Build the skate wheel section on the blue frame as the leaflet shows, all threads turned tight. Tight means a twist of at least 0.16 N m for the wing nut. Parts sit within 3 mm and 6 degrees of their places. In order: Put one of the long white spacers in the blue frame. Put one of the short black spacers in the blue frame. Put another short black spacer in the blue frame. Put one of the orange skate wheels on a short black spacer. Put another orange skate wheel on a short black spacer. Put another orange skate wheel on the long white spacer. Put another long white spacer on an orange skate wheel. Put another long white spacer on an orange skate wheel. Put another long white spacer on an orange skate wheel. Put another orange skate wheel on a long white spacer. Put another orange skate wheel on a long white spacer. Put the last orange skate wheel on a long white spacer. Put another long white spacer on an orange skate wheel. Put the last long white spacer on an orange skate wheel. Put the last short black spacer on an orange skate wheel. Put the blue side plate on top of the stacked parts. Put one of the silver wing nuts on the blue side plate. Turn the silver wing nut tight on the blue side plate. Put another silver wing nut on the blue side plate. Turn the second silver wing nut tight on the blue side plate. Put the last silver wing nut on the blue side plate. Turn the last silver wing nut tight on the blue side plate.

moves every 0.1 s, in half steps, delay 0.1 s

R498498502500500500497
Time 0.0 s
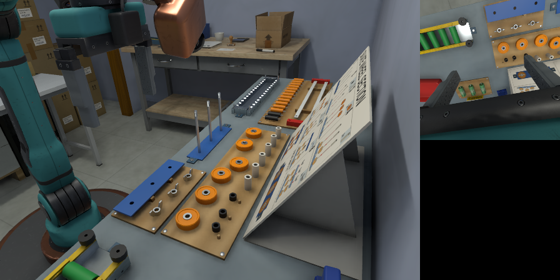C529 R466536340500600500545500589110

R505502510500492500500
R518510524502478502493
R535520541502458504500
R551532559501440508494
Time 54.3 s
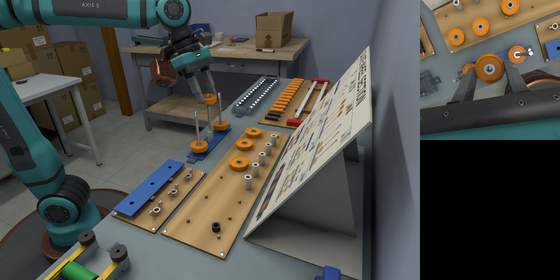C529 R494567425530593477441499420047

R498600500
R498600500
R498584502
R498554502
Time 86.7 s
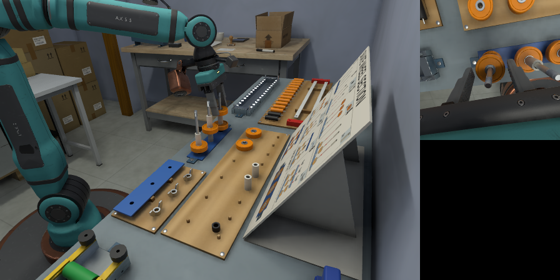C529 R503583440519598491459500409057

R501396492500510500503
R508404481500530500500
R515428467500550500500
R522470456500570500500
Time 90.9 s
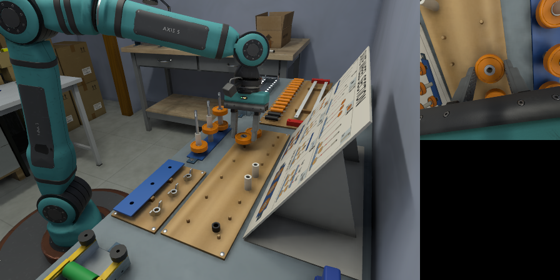C529 R517590412491598481409500542047

R428372494500470500500
R414378493500464500500
R404388492500460500500
R396418491498456500500
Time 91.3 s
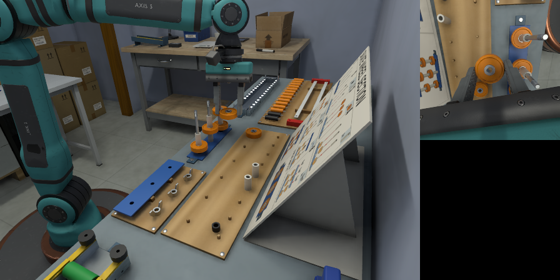C529 R506571411495598480404500526047

R392450491498456500500
R408486492500462500500
R428508494500470500500
R458514496
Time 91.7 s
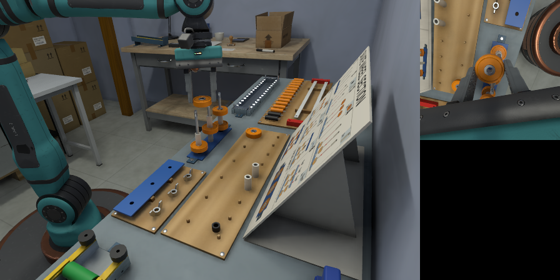C529 R489563410500598479400501503047

hold
hold
hold
hold
R498500500
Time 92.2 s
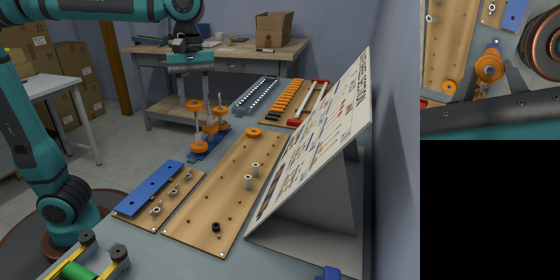C529 R486565410501598479400500498047

R498504500500498500500
R498512498
R498518500
R498526500
R498536500
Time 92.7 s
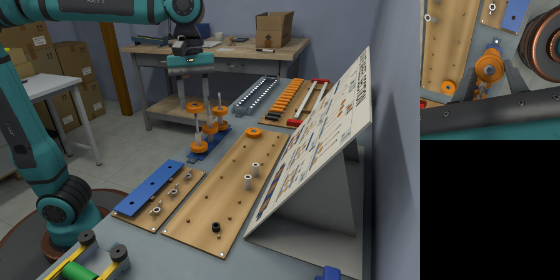C529 R486566410501598479400500497047

R498554500
R498568500
R498568500
R498556500
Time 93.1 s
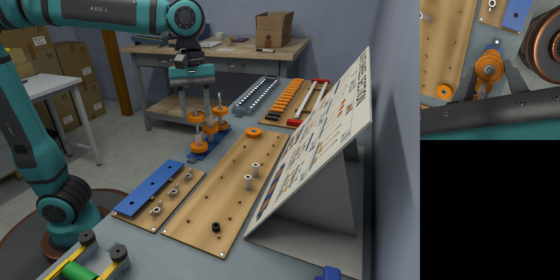C529 R486574410501598479400500497047

R498536500
R496520500500500500510
hold
hold
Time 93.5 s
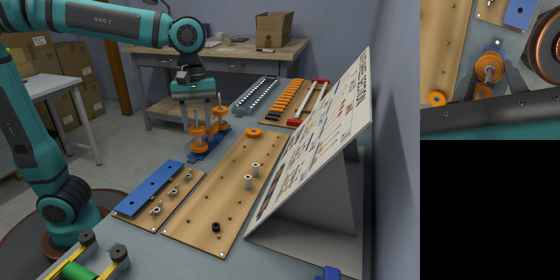C529 R486582409501598479400500497053

hold
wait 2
R498482500
R500462502
R502430502
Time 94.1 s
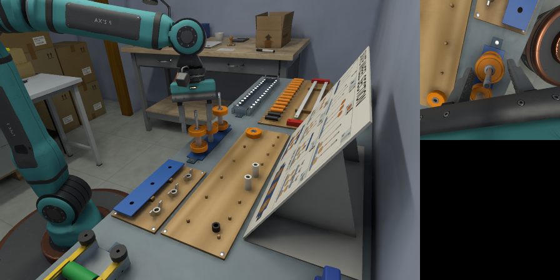C529 R486582409500598479400500497057

R508410505500500500503
R531404517
R560416529
R589450544
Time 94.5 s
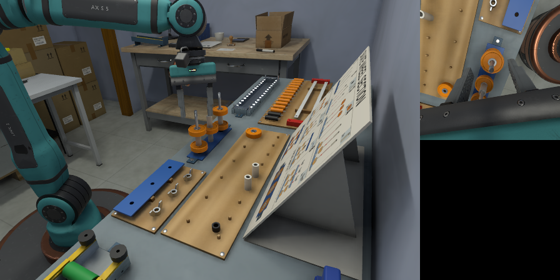C529 R487570410501598479400500497060

R604484551
R608520553
R606544551500500500503
R598564548
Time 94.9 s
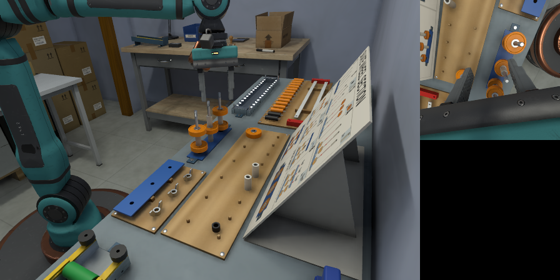C529 R503565418500598479400500497060

R592576546
R583582541
R575580536
R556570527
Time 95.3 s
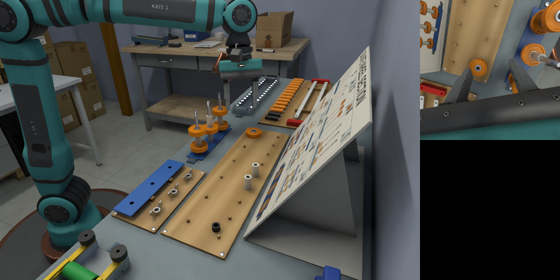C529 R519577425500598479400499497063

R535556517
R515534507
hold
hold
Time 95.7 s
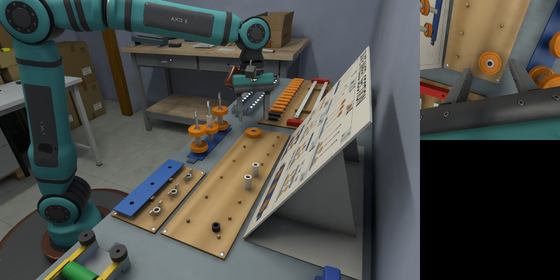C529 R527587429500598479400499497063

hold
hold
R496516500
R496532500
R498548500
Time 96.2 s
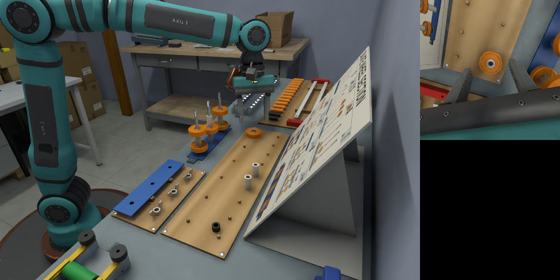C529 R527588429500598479400500497063

R498548498
R498538498
R498524500
R498510500
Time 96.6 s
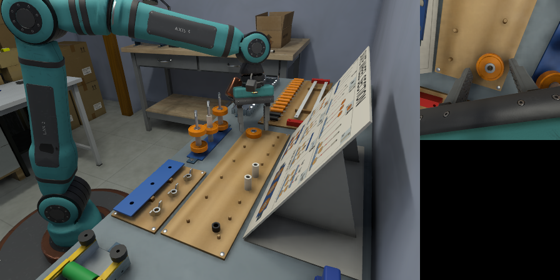C529 R527595429500598479400499497063

hold
hold
R498498500500500498474
hold
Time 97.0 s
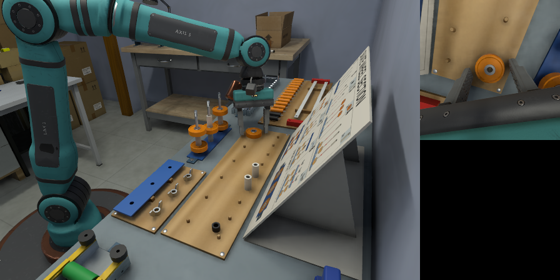C529 R527598429500598479400500497063

hold
hold
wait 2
R496478498
R494456497
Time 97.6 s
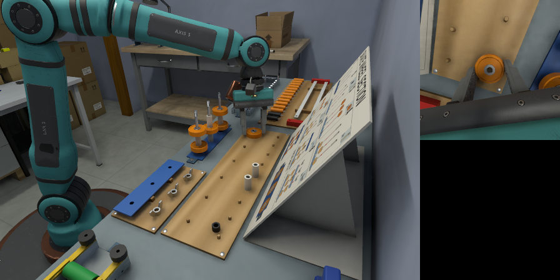C529 R527598429501598479400500497047

R480422496
R464396497
R444380493
R430376492
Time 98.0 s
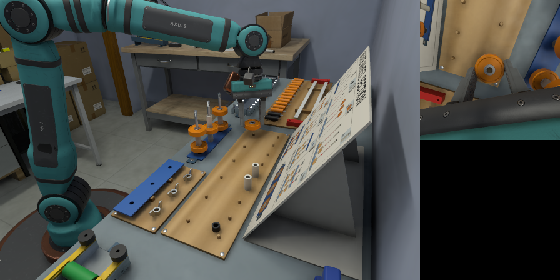C529 R525588429501598479400500497047

R417378489
R405388488
R391414487
R385446486
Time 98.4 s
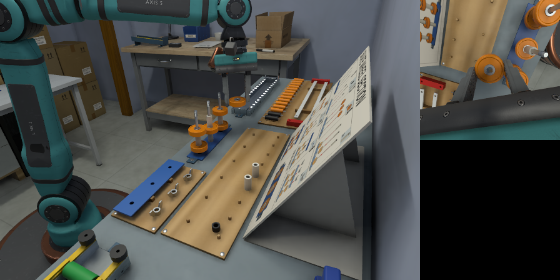C529 R513569427501598479400501497047

R401482488
R424506492
R456514494
hold
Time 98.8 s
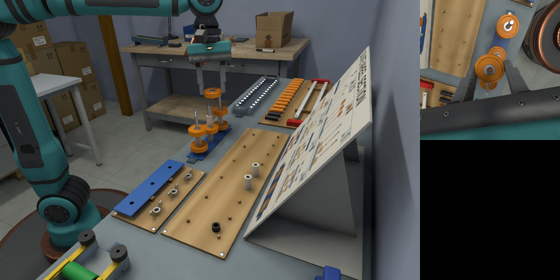C529 R497563425501598479400501497047

hold
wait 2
R498500500
R498504500
R498512498
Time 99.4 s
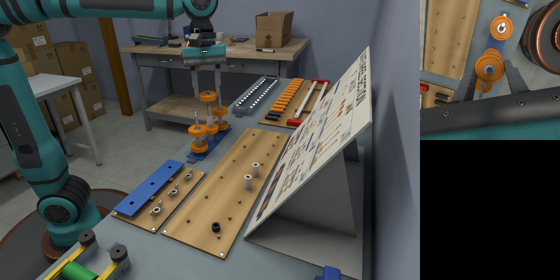C529 R494565425501598479400500497047

R498518498
R498530500
R498540500
R498548500
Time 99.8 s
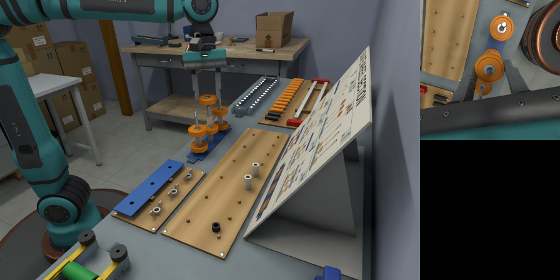C529 R494568425501598479400500497047

R498550500
R498538500
R498524500500500500510
hold
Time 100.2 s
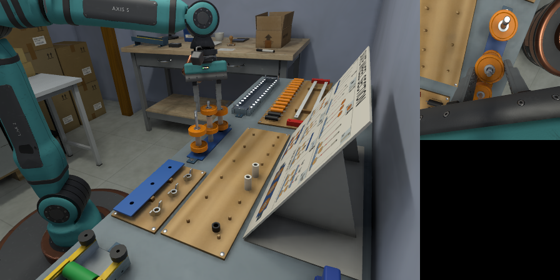C529 R494576425501598479400500497047

R498502500
hold
hold
hold
R498480500
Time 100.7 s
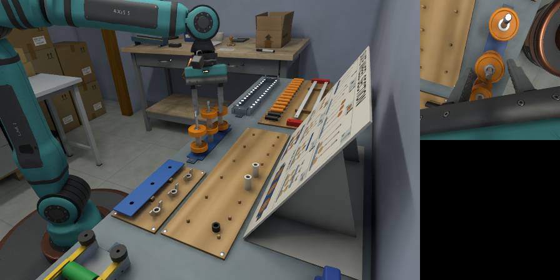C529 R494577425501598479400500497057

R498460496500498500496
R505432484500490500500
R515420469498482500493
R524430452496470500500
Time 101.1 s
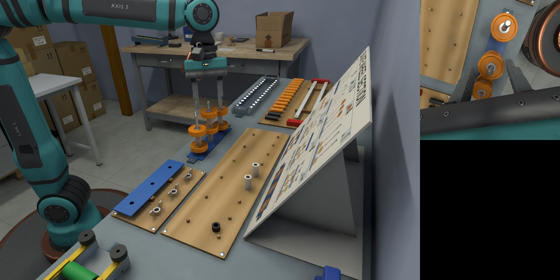C529 R495571424501598479400500494046

R531452438492462499494
R536476431492456497500
R538492427490454497495
R538504427492454497500
